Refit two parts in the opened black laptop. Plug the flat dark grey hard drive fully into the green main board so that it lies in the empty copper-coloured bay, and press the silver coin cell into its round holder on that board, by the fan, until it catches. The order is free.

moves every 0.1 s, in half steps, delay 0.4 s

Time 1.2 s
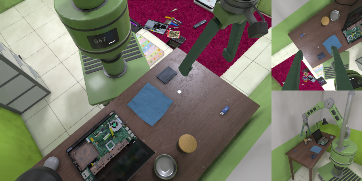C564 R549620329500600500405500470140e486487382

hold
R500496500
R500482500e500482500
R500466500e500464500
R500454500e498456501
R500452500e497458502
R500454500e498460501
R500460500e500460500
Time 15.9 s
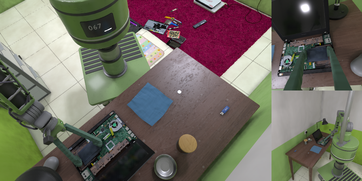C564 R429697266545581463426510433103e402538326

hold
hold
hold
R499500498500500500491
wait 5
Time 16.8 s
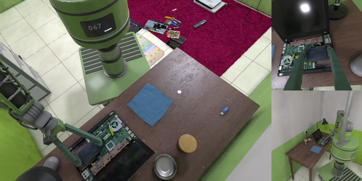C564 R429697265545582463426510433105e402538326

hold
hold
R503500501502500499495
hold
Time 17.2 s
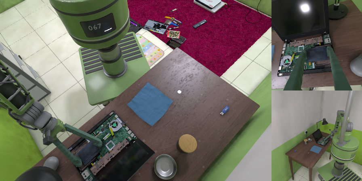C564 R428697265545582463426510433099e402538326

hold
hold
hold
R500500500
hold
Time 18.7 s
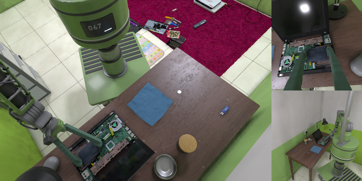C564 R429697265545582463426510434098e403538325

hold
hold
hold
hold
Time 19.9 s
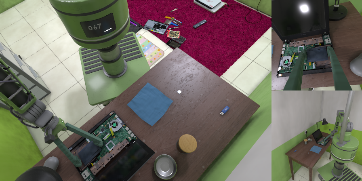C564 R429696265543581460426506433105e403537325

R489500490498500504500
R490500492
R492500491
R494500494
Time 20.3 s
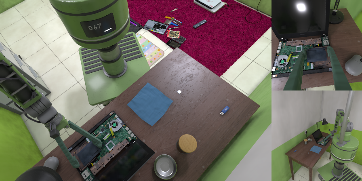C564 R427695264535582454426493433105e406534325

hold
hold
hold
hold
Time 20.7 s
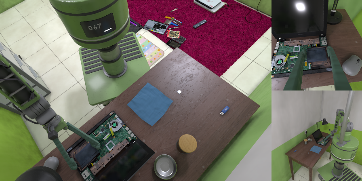C564 R425695262534582453426492433105e406534325

R499500498
hold
R499500498
R499500498
R498500497
hold
R497500499
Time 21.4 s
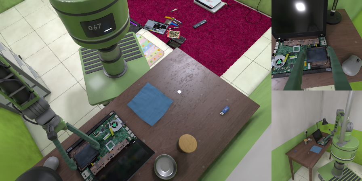C564 R425695262534582454426492433105e405534325

R497500499
hold
R499500498
R499500498
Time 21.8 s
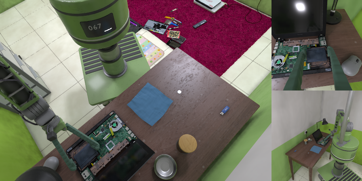C564 R425695261534582454426492433105e405535325

R498500497
hold
R499500498
hold
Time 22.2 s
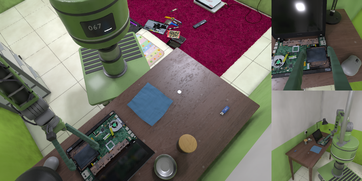C564 R424695261534582453426492433105e405535325

R497500499
hold
R500500500
hold
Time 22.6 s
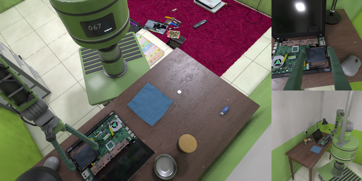C564 R424695261534582454426492433105e405535325

R500500500500500500460
R500496500500500500460
R500490500500500500460
R501488502501500497500
R501492502504500495460
R501498502506500494461
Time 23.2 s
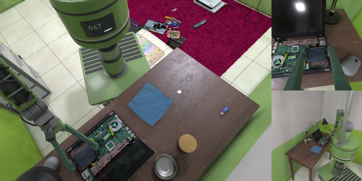C564 R424695261534582454426492433105e405535325

R502502503506500494500
R501508504504500495500
R499512503504500495500
R499516503
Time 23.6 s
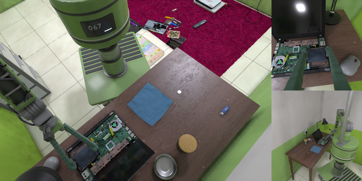C564 R424693261535582454426494433087e404533326

R499518503
R501520504
R502526506
R502532506
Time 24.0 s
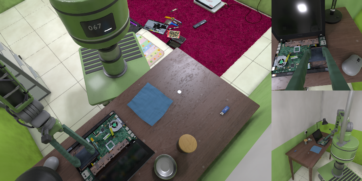C564 R424694261539582457426500433056e403535326

R502538506
R502540506
hold
hold
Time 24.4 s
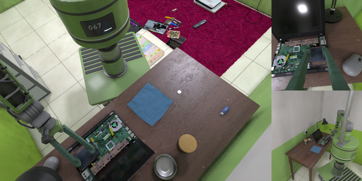C564 R424696262539581457426500433056e402537326

R502530506
R501518504502502503490
R501502504502502503490
R503484508504502502490
R504458517507504503500
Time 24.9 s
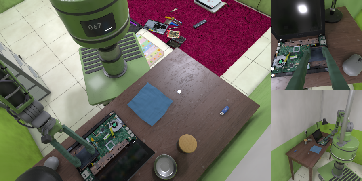C564 R424696262539581457426500433056e402538326

R506436527511508505500
R520430542514510507485
R537436552518508510500
R558460560518504510500
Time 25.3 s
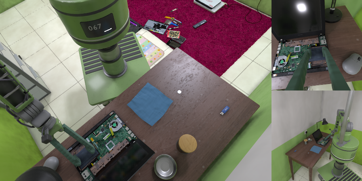C564 R424693263537583458425500434053e403534326

R575486563518500510500
R582500563519498511500
R584504562519496511500
R585504564517492511500
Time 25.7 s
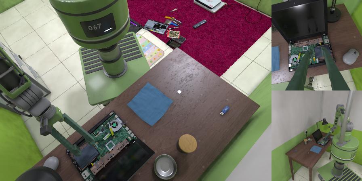C564 R430679272529589464420502439043e411515328

R582504563513492513500
R582504563512492514500
R584506562512490514500
R584506562510488515500
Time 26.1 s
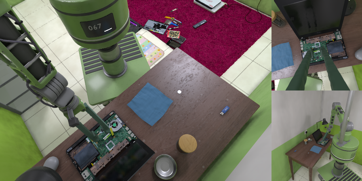C564 R448678286522595477421503438034e429507328

R577506559509488513500
R552504543505492508500
R524504522502496503500
R512504514501498502500
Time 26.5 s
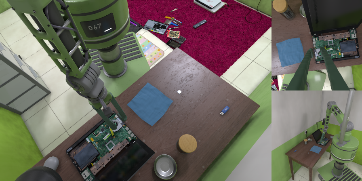C564 R466679299512598486426499433034e450503330

R512504511501496502500
R514502510
R514502510501498502500
R514502510501498502500
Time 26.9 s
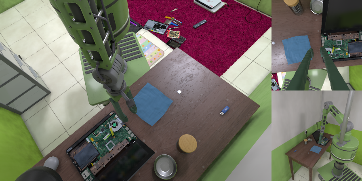C564 R476680307506599490429497430034e465503334

R515502512501498502500
R514502510499498503500
R513502508499498503500
R513502508499498503500
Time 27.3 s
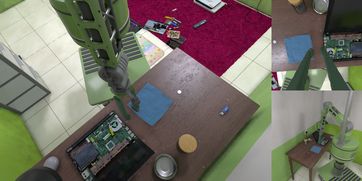C564 R479680309504599491431496428034e469503335

R515502509499496503500
R540506521497492507500
R570512538497488514500
R591518543495488515500
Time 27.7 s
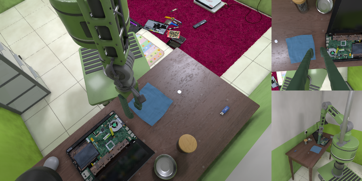C564 R482680311502600491432495427034e473503336

R593520540494488513500
R591520533493488512500
R594524530490488511500
R596526526489490509500
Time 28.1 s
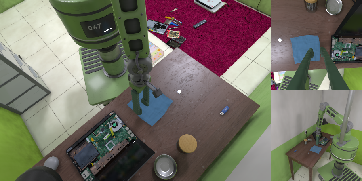C564 R494682317495599490438489423034e484505341

R593526525490492507500
R584522522491494504500
R573520519489496502500
R555514514493498500500
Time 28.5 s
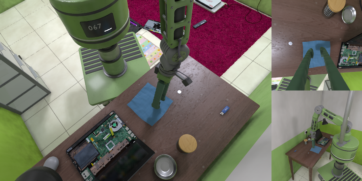C564 R514687324487598483446478418034e506512353

R533510507494498499500
R516504502
hold
hold
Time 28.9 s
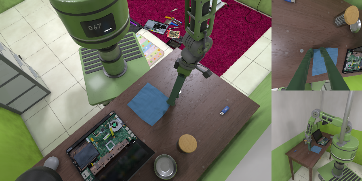C564 R531692329483595475450470418034e520520365

hold
R500500500
hold
R501506502
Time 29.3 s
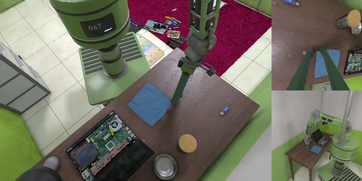C564 R535693330484595473451469419034e523523368

R502516503
R503524505
R504528509
R507522514
R511510517
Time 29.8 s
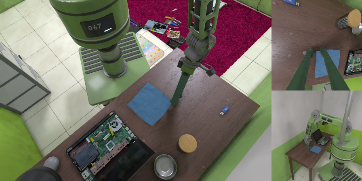C564 R535694330484595473451469419034e523523368

R514508522
R520508530
R525508538
R527508545
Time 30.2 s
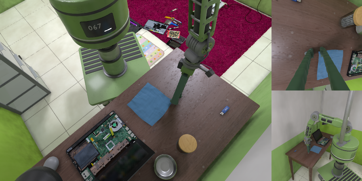C564 R536698332484595473451469419032e525527369

R531508551
R533508557
R535508561
R534508559
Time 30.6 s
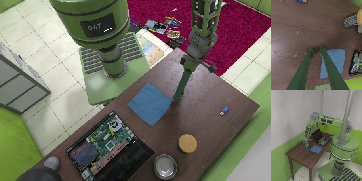C564 R539698337483595472451468419031e527528373

R534508559
R535508561
R535508561
R535508561
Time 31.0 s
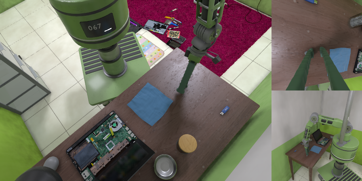C564 R546698348484595473451468419031e531528381

R532508560
R534508559
R535508561
R535508561
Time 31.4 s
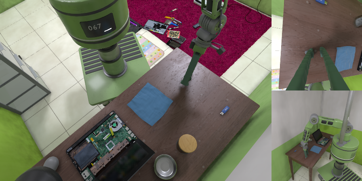C564 R553698359483595472451468419031e535529391

R534508559
R531508554
R526508543
R518506531
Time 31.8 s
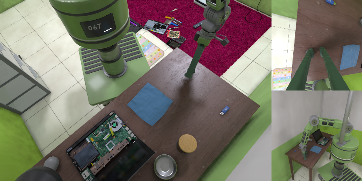C564 R560698371483595472451468419031e538530400

R511498517
R504486507502502499510
R505482504498506504500
R511486510493512507500
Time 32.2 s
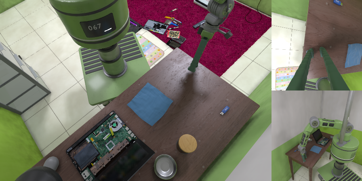C564 R565698380483595472451468419032e540532408

R518494520488518510500
R519496526486522512500
R519496526485524510500
R518498524487524509500
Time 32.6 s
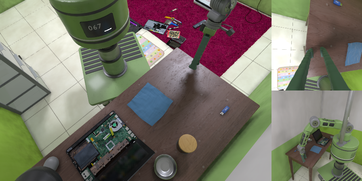C564 R566696382481594472449466421036e540530410

R513508520491520508500
R509520513493514504500
R504534507
R501540502500502500500
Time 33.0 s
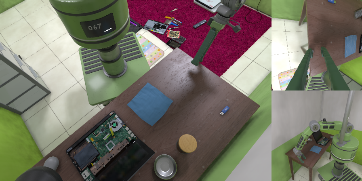C564 R571694387469589467440454435042e542540417

R499536498
R499526498
R500514500
hold
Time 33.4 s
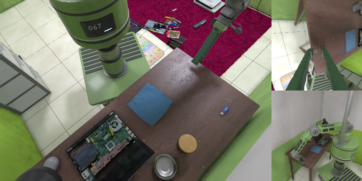C564 R572700390462586466436449442042e542552420

hold
hold
hold
hold
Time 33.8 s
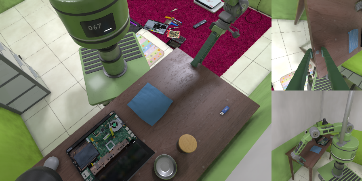C564 R572704390462586467436450442042e542558419

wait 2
R512506500
R520508501
R525508505
R524508508
R521506510
R522506512502498496507
R518504510
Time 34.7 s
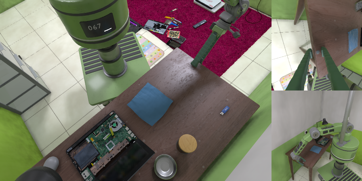C564 R573704390461586466436449443044e542561420

R509500503502498496490
R506498501
R498494497
R493494493500500500479
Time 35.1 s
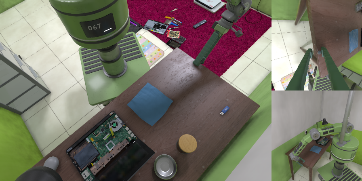C564 R576704391461586466436448443044e542564421

R494494494
R497496495
hold
hold
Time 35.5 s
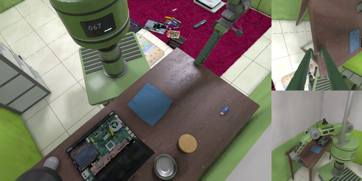C564 R576704391463587466436450442035e542560421

R500502500500500500497
hold
R500502500
hold
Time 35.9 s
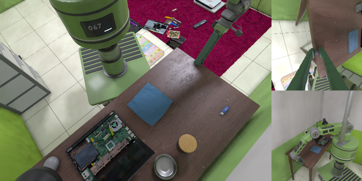C564 R575703390463586466436450442020e542559420

R501500502502500499495
hold
R504500502
R504500502
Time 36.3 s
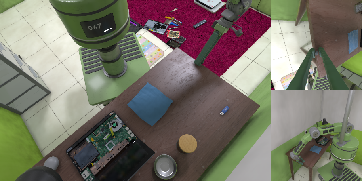C564 R575703390463586466436450442018e542559420

R502500503500500500495
R502498503
hold
R501500502
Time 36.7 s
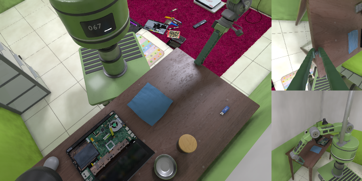C564 R575702390463587466436450442014e542558420

R501498502500500500497
R501498502
hold
R501500502
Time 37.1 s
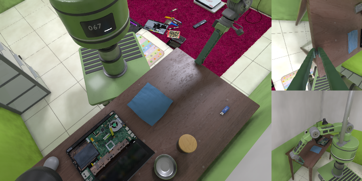C564 R576702390463586466436450442009e542558420

R501498502
R503498501
R503496501
hold
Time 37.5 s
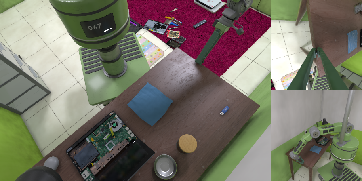C564 R576701391463586466436450442003e542558420

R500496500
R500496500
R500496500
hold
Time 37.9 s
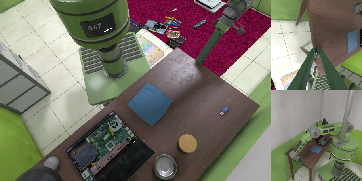C564 R576700391463586466436450442002e542558420

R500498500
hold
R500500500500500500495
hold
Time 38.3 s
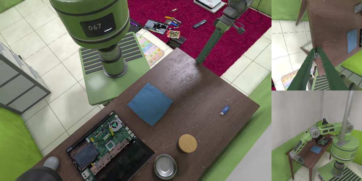C564 R576700391463586466436450442002e542557420

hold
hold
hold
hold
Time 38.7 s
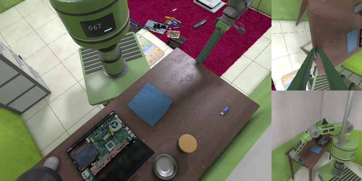C564 R576700391463586466436450442004e542556420

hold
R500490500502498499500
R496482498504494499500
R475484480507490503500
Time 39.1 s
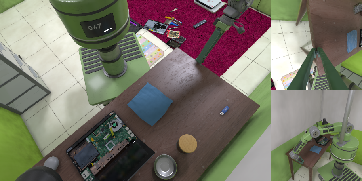C564 R576700391463586466436450442004e542556420

R451490462511488505500
R434484450515486505500
R424476442517486503500
R419470443518486502500
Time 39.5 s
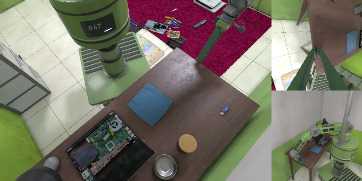C564 R575697390464587467438451439002e542553420

R418468444517488501500
R416474445516490499500
R414482446516490499500
R413490444517492496500
